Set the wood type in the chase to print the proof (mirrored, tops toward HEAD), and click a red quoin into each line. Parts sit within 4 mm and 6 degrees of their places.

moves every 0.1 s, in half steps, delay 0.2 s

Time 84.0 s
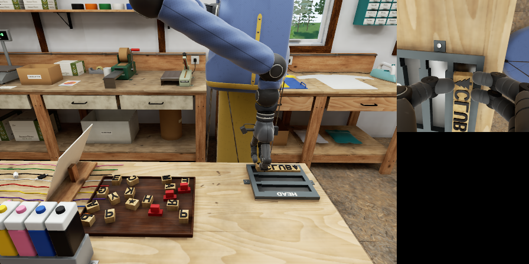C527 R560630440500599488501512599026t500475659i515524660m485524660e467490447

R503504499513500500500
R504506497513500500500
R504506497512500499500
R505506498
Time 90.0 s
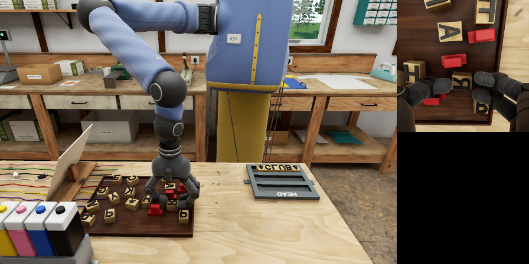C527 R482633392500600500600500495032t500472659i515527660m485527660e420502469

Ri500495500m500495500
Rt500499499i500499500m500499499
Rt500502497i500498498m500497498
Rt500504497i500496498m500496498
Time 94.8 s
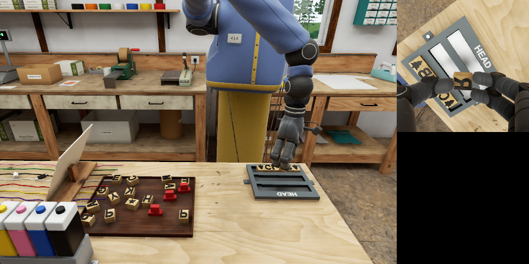C527 R577617421499600494445495417026t500475659i515524660m485523660e498456451

R552524517493446505500
R540524515495452504500
R528522511496466503500e531518496
R519520508497478501500e514528491
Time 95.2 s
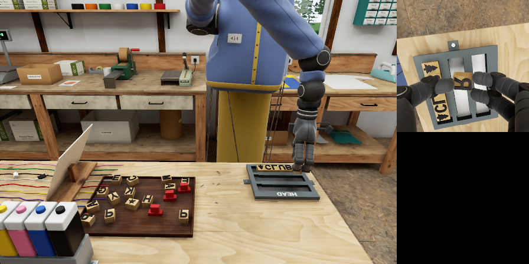C527 R589622425499599489485489402026t500475659i515524660m485523660e511460450

R509516505e495534488
R504508502500498500500e486532488
Re489522492
hold
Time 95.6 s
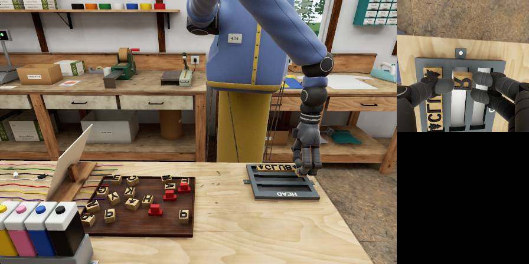C527 R592626426499599488499488401026t500475659i515524660m485523660e515464449

hold
hold
hold
hold
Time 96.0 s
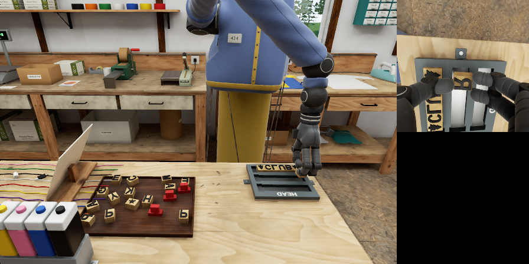C527 R592626426499599488499488401026t500475659i515524660m485523660e514466448

R497500501
hold
hold
hold
R501500503
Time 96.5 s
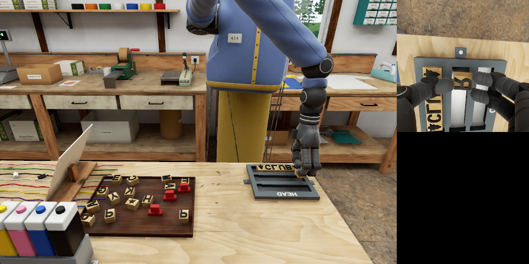C527 R592627426499599488499488401026t500475659i515524660m485523660e513466448

R503504504498498499500
R503508504499498497500
R503510504
R503510504
R503508504
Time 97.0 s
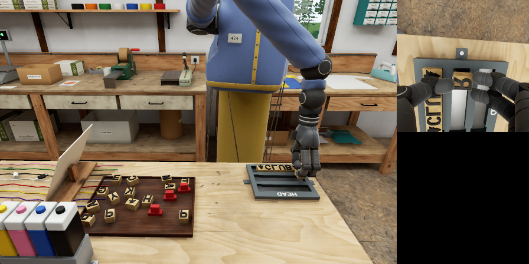C527 R592628426501599487500487401026t500475659i515524660m485523660e513467448

R503504504
hold
R502500505
R500500504503500499500
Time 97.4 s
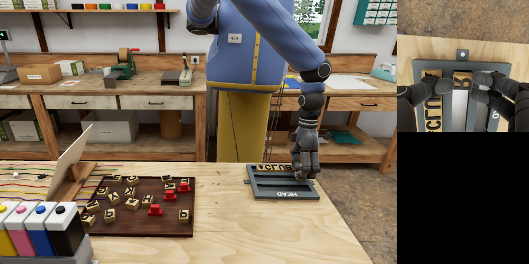C527 R592630427501599488500488401026t500475659i515524660m485523660e513469447

R499502502509500500500
R500504500513500500500
R501506498513500500500
R504506497512500499500
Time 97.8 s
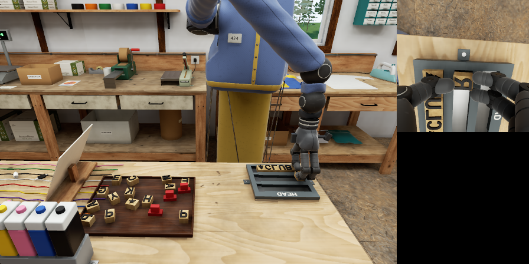C527 R592630427501600490500490400026t500475659i515524660m485524660e513470447

R505504498507500499500
R507502499504500500500
R508502502
R506500501
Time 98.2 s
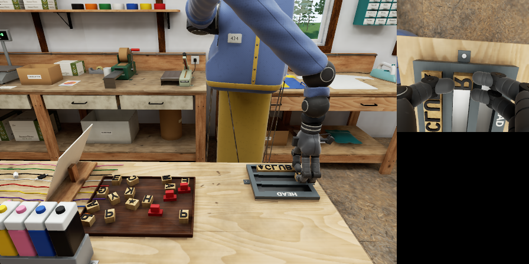C527 R593632426501600499500499400026t500475659i515524660m485524660e512473446

hold
Rt500503499i500497499m500497499
Rt500500499i500499500m500499500
Rt500498500i500502500m500502500
Rt500497500i500503500m500503500
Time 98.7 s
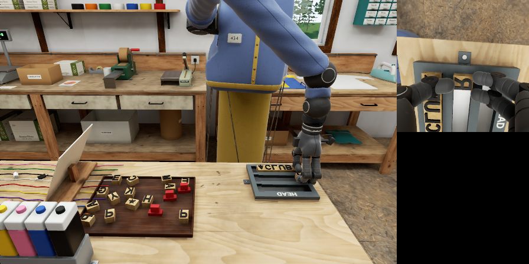C527 R593632426501600500500500400026t500475659i515524660m485524660e513473446

Rt500497500
hold
hold
hold
hold
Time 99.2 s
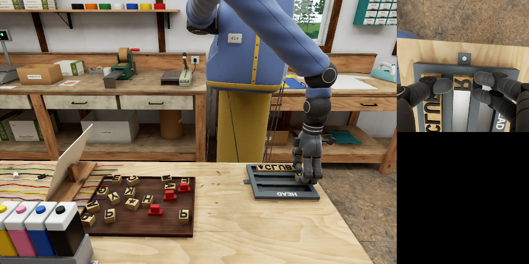C527 R594632426501600500500500400032t500472659i515527660m485527660e513473446

hold
R499486502500504500500
R493470501500508500500
R477456501500514500500
R455448503500518500500
R425444500499522502500
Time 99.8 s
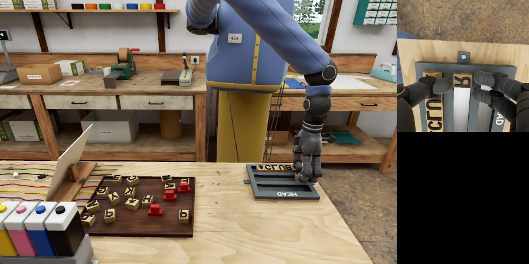C527 R593630426501600500497500400032t500472659i515527660m485527660e511472446

R400446500500524500500
R385454499502526501500e394464520
R379462501502528501500e394468524
R379470501502532501500e390476527
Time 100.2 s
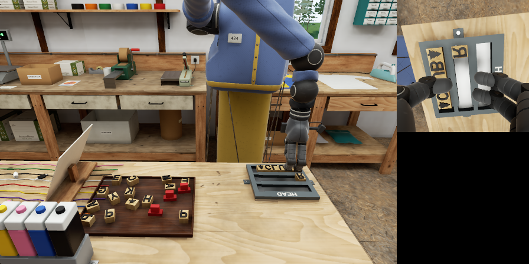C527 R578619426501600499481499402032t500472659i515527660m485527660e495463449

R378474498502534501500
R376480499501534503500
R377484500501534503500
R377486500501534503500
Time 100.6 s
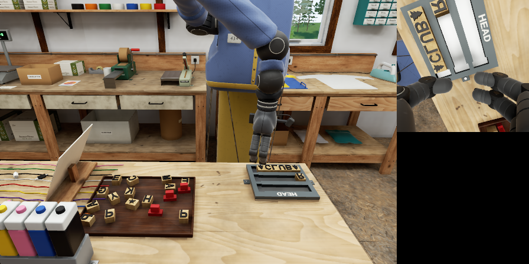C527 R551612425501600499459500409032t500472659i515527660m485527660e471457455

R376488499502536501500e401496544
R376490499500538500500
R377494500499536502500
R377498500501536503500
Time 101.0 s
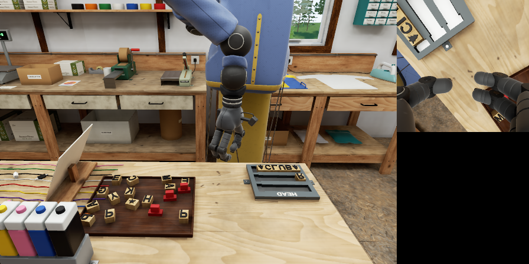C527 R524609425500600500437500423032t500472659i515527660m485527660e448455465

R376498499501536503500e415508552
R376500499499536502500e420508555
R377502500499536502500e422514556
R377508500502534501500e426520553
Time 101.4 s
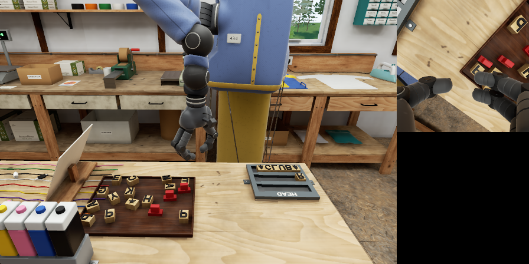C527 R496609424500600500418500443033t500472659i515527660m485527660e427456476

R377510500502532501500e431522552
R378514498499530502500e436524552
R377518500499530502500e436534552
R383522498499528502500e422570556
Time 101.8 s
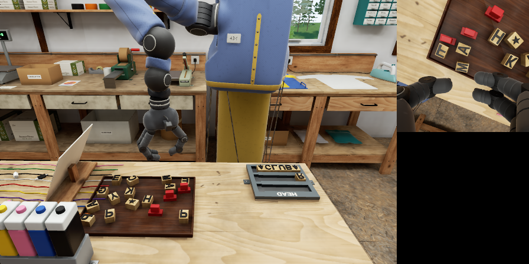C527 R469611423501600500406501466033t500472659i515527660m485527660e410458489

R389526499499524502500e409608563
R402532501499522502500e422612556
R420534500499520502500e446594541
R445534500501514503500e470566522
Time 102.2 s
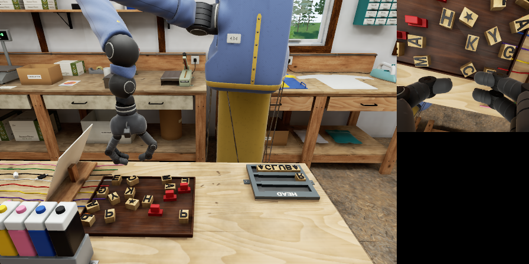C527 R443616423501600500401501485033t500472659i515527660m485527660e393472502

R466532500501508503500e487540507
R485522499499504502500e496522500
R497514501e499512497
hold
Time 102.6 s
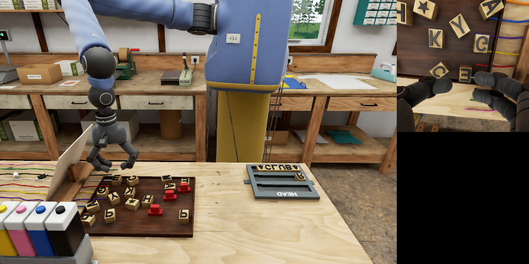C527 R430623423501600500400501496033t500472659i515527660m485527660e385486508

R502500501
hold
hold
hold
hold
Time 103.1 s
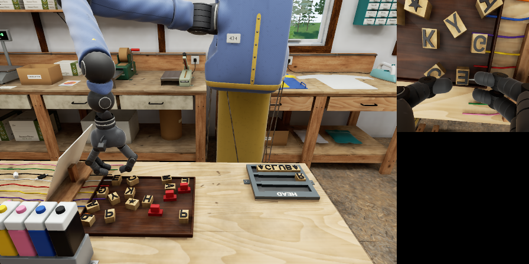C527 R428626422500600500400500497033t500472659i515527660m485527660e385487508

R504496502
R505494503
hold
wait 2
R501508503t500502499i500499499m500499499
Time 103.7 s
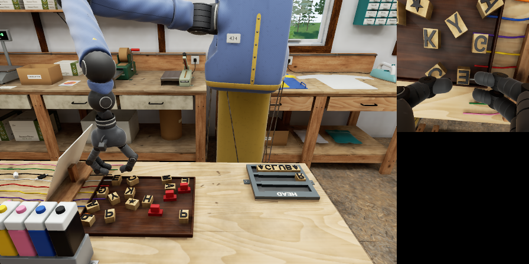C527 R429626423500600500400500497033t500472659i515527660m485527660e385487508

R498518504t500504499i500497499m500497499
R500524504t500502500i500499500m500499500
R501522503t500503499i500498499m500498499
R501520503t500504499i500497499m500497499
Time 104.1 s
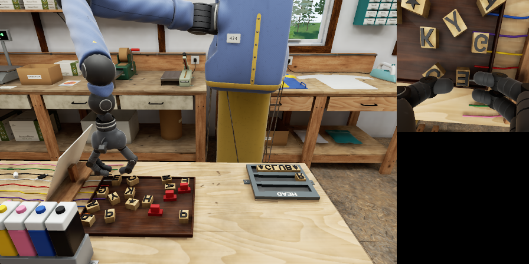C527 R428629423500600500400500497029t500474658i515525660m485525660e385488508

R502514501t500505498i500496498m500496498
R504508502t500504499m500496499
R504504502t500498501i500501501m500501501
Rt500499501i500499501m500499501
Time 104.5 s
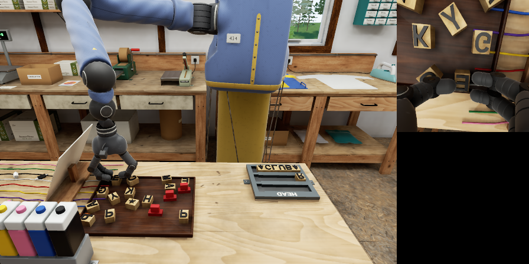C527 R428633423500600500400500497021t500479657i515522658m485522658e385491507

Rt500496502i500501502m500501501
Rt500502502i500496501m500496501
Rt500503502i500496501m500496501
Ri500495500m500496500
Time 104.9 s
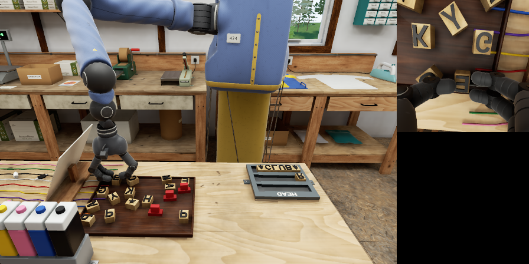C527 R428634423500600500400500497022t500478657i515522660m485522659e385492507

Rt500499501i500495500m500499500
Rt500499500i500498499m500498499
Rt500502499i500497498m500496498
Rt500504498i500496497m500495497
hold
R503496504t500505499i500495498
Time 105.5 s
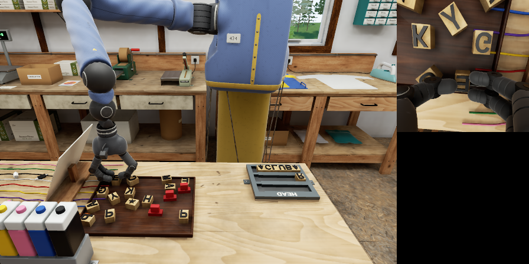C527 R428633423500600500400500497017t500480657i515519661m485519660e385492507

R503492504m500494498
R502484501t500505498
R502472501
R502462501
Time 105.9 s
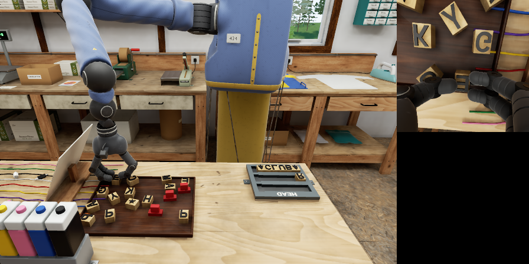C527 R428633423500600500400500497017t500480659i515519660m485519660e385491507

R502458501
R503466499
hold
R504494500
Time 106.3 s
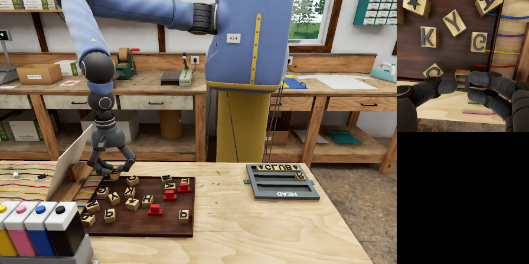C527 R428626423500600500400500497017t500480659i515519660m485519660e385488509

Rt500507496i500495497
hold
R504490502
R508478502
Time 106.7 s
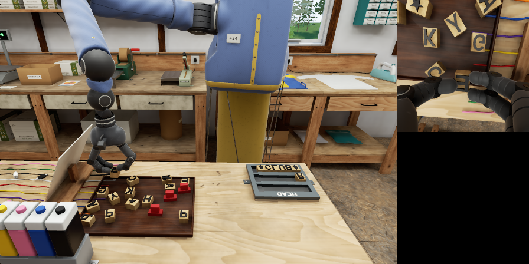C527 R428625423500600500400500497017t500480659i515519660m485519660e385487509

R524466502
R546458502e515476485
R574456501
R601456502
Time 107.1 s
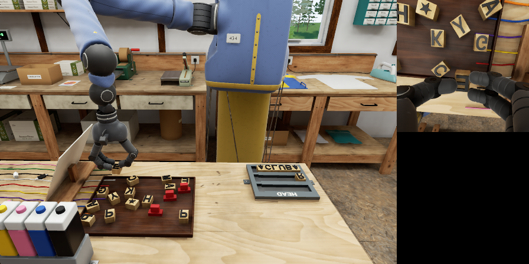C527 R431620423500600500400500497016t500480658i515519660m485519660e385486509

R619462503502502501500
R626468502
R630476504e548488440
R631480502e555488436
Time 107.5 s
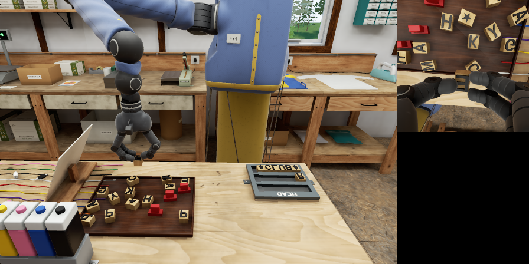C527 R453612423499600500400499498016t500480658i515519660m485519660e391480502

R631484502e557492436
R632488503500502500500e564500432
R631492505e568502432
R631492502e572504434
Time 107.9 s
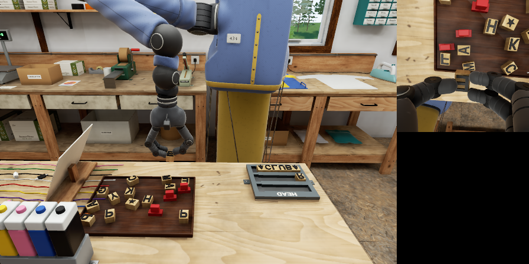C527 R481608424499600500400499498016t500480658i515519660m485519660e404477488

R631494502499500497500e575508436
R632498503e576508439
R630502504496500498500
R630504504495502497500
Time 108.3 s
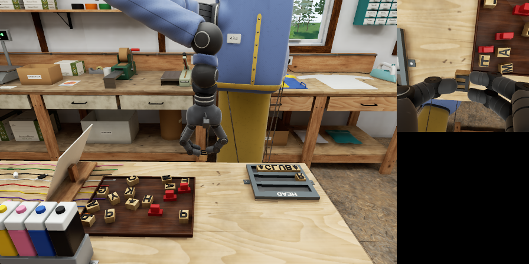C527 R509608425500600500400500499016t500480658i515519660m485519660e420477473

R630506504496502495500
R630508504494500494500
R630512504494500494500e588520454
R630516504494500494500
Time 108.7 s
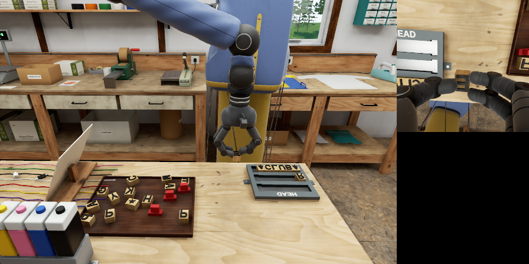C527 R537609425501600497400501500016t500480658i515519660m485519660e439480460

R627522505492500493500
R622526505492500493500
R609530504492500493500i500495498m500495499
R593536505494500494500
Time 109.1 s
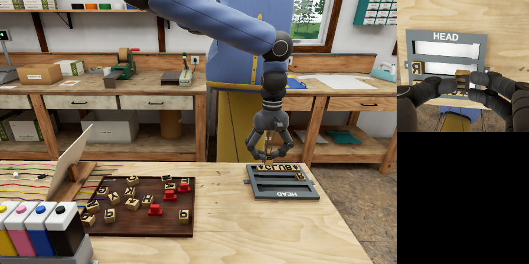C527 R561613426505600493400505500016t500480658i515519660m485519660e460485450

R572538502495500497500
R549538502496500498500
R529532502496500498500
R512522502
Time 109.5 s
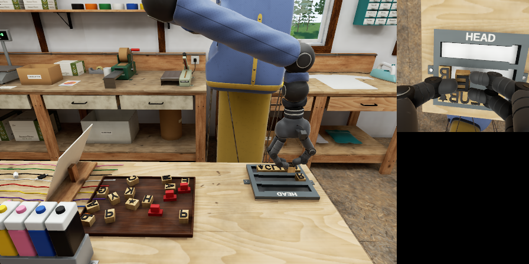C527 R583622426507599489400507500016t500480658i515519661m485519661e476493445

R504512502
hold
hold
hold
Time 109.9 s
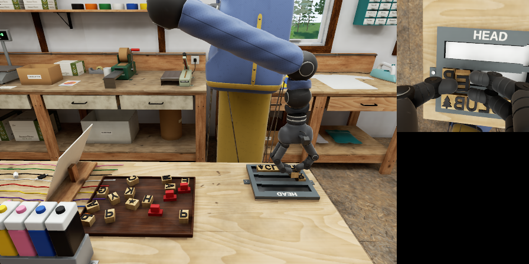C527 R585626426508599488400508500016t500480658i515519661m485519661e480497444

hold
hold
R500498500
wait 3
R504502502501502503500
